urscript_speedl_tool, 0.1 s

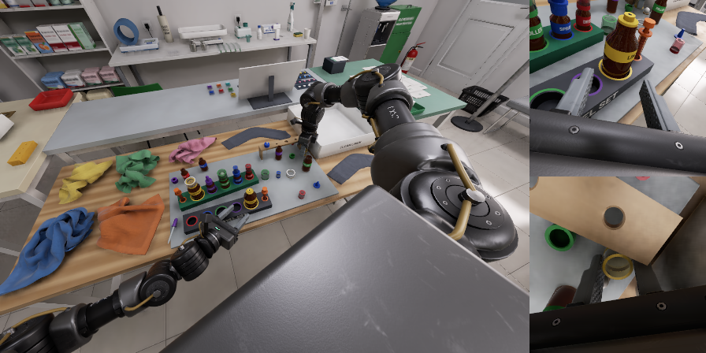R 195 603 650, 0 100 0, 50 0 86, 33. L -92 561 289, 49 31 81, 86 0 -52, 57. Base. Head -36 51. Camera 635, 0 78 63, 100 0 0

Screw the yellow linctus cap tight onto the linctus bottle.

speedl(in_tool([-0.002, -0.002, -0.236, 0.00, 0.00, 0.00]), a=5) # right
rq_move(203) # right
speedl(in_tool([-0.004, 0.003, 0.118, 0.00, 0.00, 0.00]), a=5) # left
rq_move(124) # left
set_base([0.000, 0.000, 0.00])
set_head([0.00, 0.00])
